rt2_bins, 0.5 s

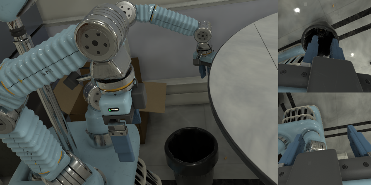R 323 -316 893, 0 0 -100, 0 -100 0, 94. L 510 384 562, 4 6 -100, 81 -58 0, 28. Camera 458 -717 1283, -20 80 -57, 98 12 -17

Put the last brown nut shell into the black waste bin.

0 128 128 128 128 128 128 0 163 156 48 128 128 131 178
